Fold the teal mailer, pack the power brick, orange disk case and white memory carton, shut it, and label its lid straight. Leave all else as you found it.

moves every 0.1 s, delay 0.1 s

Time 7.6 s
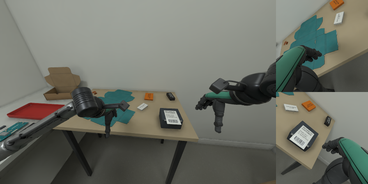C528 R566561316500600500503500600096t515488623i521606624m504606625r487607622l472604602e623550241 L467580327500600501497501400096t515512623i521394624m504394625r487393622l472396602e395566270 E502517

hold
E509503
E533509
E567518
E601527
E625534
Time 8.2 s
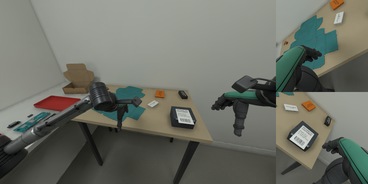C531 R580560305500600500519500598096t515488623i521606624m504606625r487607622l472604602e624549221 L484579332500600501481500402096t515512623i521394624m504394625r487393622l472396602e404565286 E511520

E636537
E630535
E610530
E577521
hold
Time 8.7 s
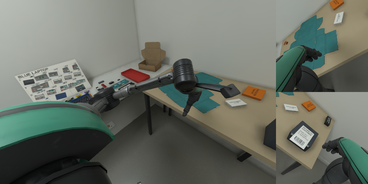C537 R612557241500600500575500567096t515488623i521606624m504606625r487607622l472604602e596547148 L552577320500600500425500433096t515512623i521394624m504394625r487393622l472396602e461562333 E549530

hold
hold
hold
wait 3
E492499
E469498
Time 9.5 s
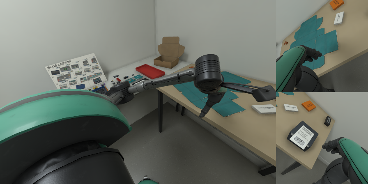C538 R613557230500600500581500559096t515488623i521606624m504606625r487607622l472604602e588547139 L561577315500600500419500441096t515512623i521394624m504394625r487393622l472396602e471562337 E554532

E435496
E402494
E378492
E371492
E380493
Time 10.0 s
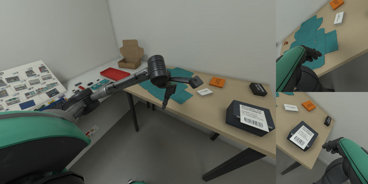C539 R602557276500600500550500587096t515488623i521606624m504606625r487607622l472604602e616546182 L520576332500600501450500413096t515512623i521394624m504394625r487393622l472396602e429561316 E530530

E405494
E441496
hold
hold
hold
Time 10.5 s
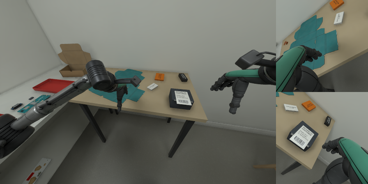C539 R575557311500600500513500599096t515488623i521606624m504606625r487607622l472604602e624546231 L478576332500600501487500401096t515512623i521394624m504394625r487393622l472396602e400561281 E507529

hold
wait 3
B503503500
B508509501
R499500501 B515516501
B521523502
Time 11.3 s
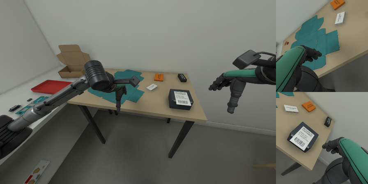C539 R574557312499600500512500599096t515488623i521606624m504606625r487607622l472604602e624546231 L477576332499600501488501401096t515512623i521394624m504394625r487393622l472396602e400561281 E507528

B526529502
B530533502
B534537502
B537541503
B539543503
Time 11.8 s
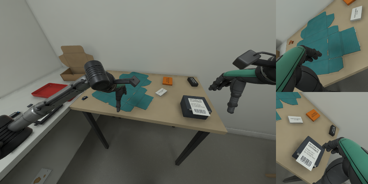C539 R574557312500600500512500599096t515488623i521606624m504606625r487607622l472604602e626546229 L477576332500600501488501401096t515512623i521394624m504394625r487393622l472396602e402561279 E507528

B540544503
B540545503
B540545503
L500499499 B538543503
B536540503
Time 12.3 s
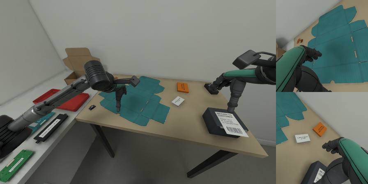C539 R574557312500600500512500599096t515488623i521606624m504606625r487607622l472604602e626546229 L477576332500600500488500401096t515512623i521394624m504394625r487393622l472396602e402561278 E507529

B533536503
B529531502
B523526502
B518520501
B512514501
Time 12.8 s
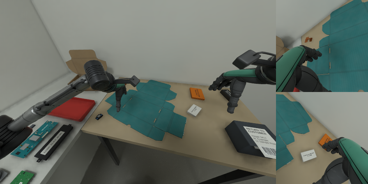C540 R574557311500600499512501599096t515488623i521606624m504606625r487607622l472604602e625546230 L477576332500600500488500401096t515512623i521394624m504394625r487393622l472396602e401561279 E507529

B507507500
hold
hold
hold
hold
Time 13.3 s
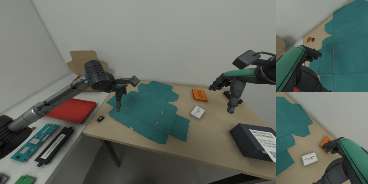C539 R574557312500600500512500599096t515488623i521606624m504606625r487607622l472604602e624546232 L477576332500600501488500401096t515512623i521394624m504394625r487393622l472396602e400561281 E507529

hold
hold
hold
hold
Lm500502500
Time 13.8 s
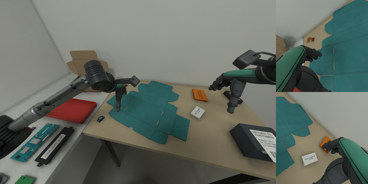C539 R574557312500600500512500599096t515488623i521606624m504606625r487607622l472604602e624546231 L477576332500600500488500401096t515512623i521394624m504394625r487393622l472396602e400561281 E507529

Li498500500m500519499r500511501l500502501
Li496500500m500544485r500542494l502524507
Li495500500m501556462r502564467l506554496
Lm502542456r503552448l507562468
Li498500500m502519468r502524453l504538454
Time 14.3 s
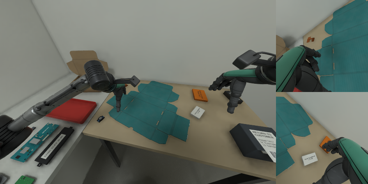C539 R574557312500600500512500599096t515488623i521606624m504606625r487607622l472604602e624546231 L477576332500600500488500401076t515512623i517395624m505447600r488449604l476436606e400561281 E507529

Lm501504487l502512463
Lm501501494l500499483
Lm500500495r500500498
R499500500 Lr500500498
R496501500500499502500 Lr500500499l501500499
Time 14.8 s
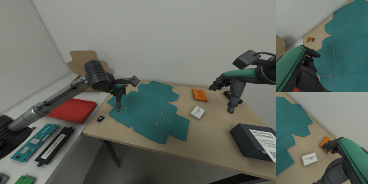C539 R574557312500600500512500599096t515488623i521606624m504606625r487607622l472604602e624546231 L477576332500600500488500401072t515512623i516395624m506457575r490460567l478461561e400561281 E507529

R491503500499497504500
R484505500498495506500e500501501
R477507500498494509500e499501503
R471508499497492513500e499502502
R465509497496491516500e499504502
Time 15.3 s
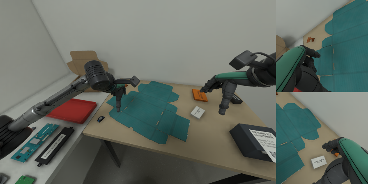C539 R566559312489599497504504600096t515488623i521606624m504606625r487607622l472604602e624547232 L477576332500600500488500401072t515512623i516394624m506456574r490460566l479461560e400561281 E507529

R460507496496490519500e499503502
R455506494495490522500e498504504
R451502492493491525500e498505505
R447497489492491529500e497505505
R446491488491493532500e497506504
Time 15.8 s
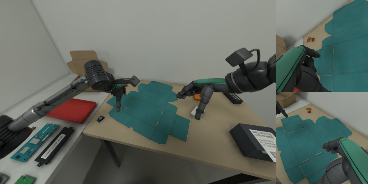C539 R541562308454587482483512598096t515488623i521606624m504606625r487607622l472604602e623549235 L477576332500600500488500401072t515512623i516394624m506456574r490460566l479461560e400561281 E507529

R448485488488495535500e497507505
R452479491486497537500e497507506
R457474496483501539500e496508506
R464469502480505540500e496507505
R472469510477508541500e495508506
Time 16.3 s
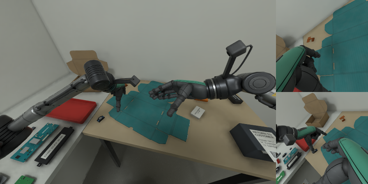C539 R514549303414534463468519593096t515488623i521606624m504606625r487607622l472604602e621553238 L477576332500600501488500401072t515512623i516394624m506456574r490460566l479461560e400561281 E507529

R482473521474512540500e495509506
R492480531468516538500e495509506
R503486536460517537500e496508504
R514488536451513538500e497507500
R523489534445507540500e499506497
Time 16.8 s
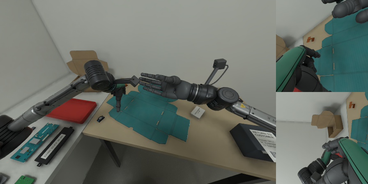C540 R509535318412453492467550580096t515488623i521606624m504606625r487607622l472604602e618557241 L477576332500600500488500401072t515512623i516394624m506456574r490460566l479461560e400561281 E507529

R527493531442503542500
R528500530441501544500
R527508528441500546500
R525516525441499547500
R522523520441498547500
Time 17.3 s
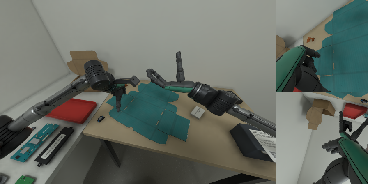C539 R525534337465434567419557514096t515488623i521606624m504606625r487607622l472604602e618560239 L477576332500600500488500401072t515512623i516394624m506456574r490460566l479461560e400561281 E507529

R518528514442498548500
R512531508443498548500
R506531502444498547500
R502530496445498547500
R498529492446499546500
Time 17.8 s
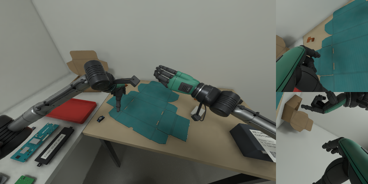C539 R533552344488513598405470492096t515488623i521606624m504606625r487607622l472604602e618562237 L477576332500600500488500401072t515512623i516394624m506456574r490460566l479461560e400561281 E507529

R495528495447501539500e495509502
R493528505455502523500e490509515
R492526512466502506500e485508526
R491523513474501496500e483506530
R491518509477500492500e483503530
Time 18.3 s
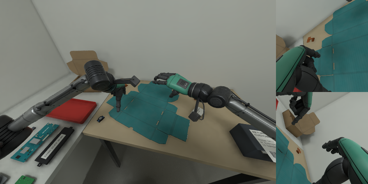C539 R529570344472573563427441536096t515488623i521606624m504606625r487607622l472604602e614566241 L477576332500600501488500401072t515512623i516394624m506456574r490460566l479461560e400561281 E507529

R491515504478499492500e483500529
R491512500480499492500e483498527
R491510498482499492500e484496525
R491507495483498492500e484495523
R492504494484498492500e485494521
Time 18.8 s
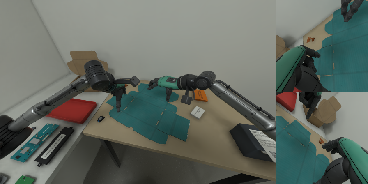C539 R525578344484594530420469552096t515488623i521606624m504606625r487607622l472604602e605566256 L477576332500600501488501401072t515512623i516394624m506456574r490460566l479461560e400561281 E507529

R494502493486498492500e486494519
R495501493488498492500e488494517
R496499493490498493500e489494514
R496498493491498494500
R497498494493499495500
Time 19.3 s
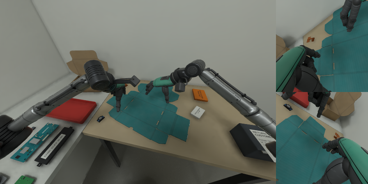C539 R522579339496600507415493553096t515488623i521606624m504606625r487607622l472604602e598563266 L477576332500600500488500401072t515512623i516394624m506456574r490460566l479461560e400561281 E507529

R498499495495499496500
R499498496496499498500
R499499497497499499500
hold
hold
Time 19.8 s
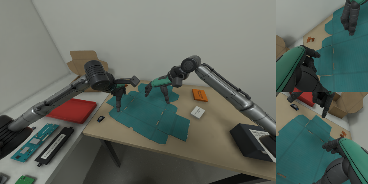C539 R522579337501600499414502552096t515488623i521606624m504606625r487607622l472604602e595561269 L477576332500600500488500401072t515512623i516394624m506456574r490460566l479461560e400561281 E507529

R500512500t500501501i500499501m500498500r500498500l500499501 L506505491502501500500t500498500i500501500
R500526500t500507501i500493501m500493500r500493500l500495503 L512512482503503499500t500493502i500507502
R500540499t500511501i500488501m500488500r500488500l500492504 L519518474504504499500t500488501i500511501
R500544499t500514501i500486501m500488500r500488500l500492504 L522522470505504499500t500486500i500514499
R500540498501500499500t500506500i500495500m500490500r500490500l501492504 L523527471505504499500t500489497i500512495
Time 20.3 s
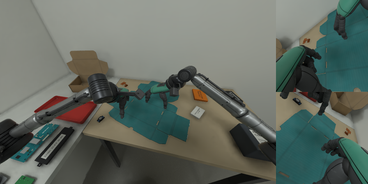C539 R522591337501600499414502552085t515497624i521596625m504597625r488597622l472598606e595565267 L483582324501600505484505401058t515503625i516404626m506456574r490460566l479461560e400564279 E507529

R500529498t500505500i500496500m500495500r500495500 L522531475504504499500t500491492i500512487
R499515499t500505500m500499500 L520536480503502500500t500489484i500512484
Rt500514500i500493500m500498500r500499500 L517538485t501490485i500505491
Rt500503500i500499500m500499500 L513533490t500495491i500503494
R500499500t500497500 L509524494500501499500t499498499i500501499e503507496
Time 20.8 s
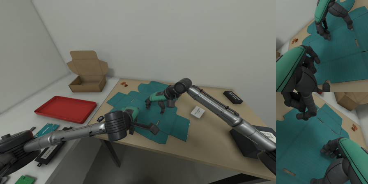C539 R521602337502600499414502552064t515510624i521587626m504590625r488590622l473590609e595570264 L493600313501599511480511403032t516485609i516421610m506456574r490460566l479461560e404574276 E507529

L505512497t500492500i501509497m500500498r500499498l500500498
L501504499500500500500t500498500i500501500m501500500r500499500l500500499
Lt501500498i500499500m500500501l500501500
Lt500503498m500500501r500500501l500500501
R500501500
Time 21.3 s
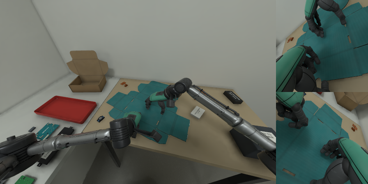C539 R521601337502600499414502552070t515504624i521589626m504590625r488590622l473590609e595570264 L495605312502599511480511403027t516482608i516424608m507457574r490459566l479461559e405576275 E507529

R500507500501500502500
R500513499501500503500
R500513499501500503500
R500510500
hold
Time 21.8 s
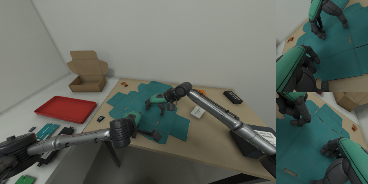C539 R521605337498600501414498552070t515504624i521589626m504589625r488590622l473590609e595572262 L495605312502599511480511403029t516483607i516423608m506456574r490459566l478461560e405576275 E507529

Rt500501500
R501508500499499500500
R501508501500497500500
R502508503500494500500
R502508504500492500500t498502501
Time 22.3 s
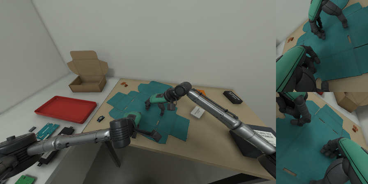C539 R521605338499600501413498549071t517503624i521589626m504589625r488590622l473590609e595572263 L495605312502599511480511403029t516483607i516423608m506456574r490459566l478461560e405576275 E507529

R503508506499490500500t496503501
R504508506499489500500t494503501 L500500502
R505508507500488500500t493504500m500502501
R506509506500488500500t494502500m500502501
R506508506500490501500t496507500i500496500m499499500
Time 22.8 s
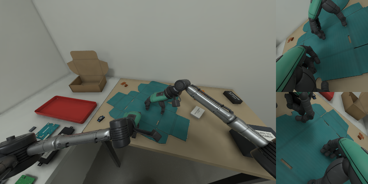C539 R522605340499600501405499532071t519503625i521590625m505588625r488590622l473590609e592570266 L495604313502599511480511403029t516483607i516423608m506456574r490459566l478461560e405576275 E507529

R506508505500491501500t497514500i500492500m499497500
R505509504500493500500t497516500i500491500m499496500
R504509503500495500500t494512499i500496500m500498500
Rt494507499i500496500m500495500r500490500l499497501
Rt494504499i500496500l499491500
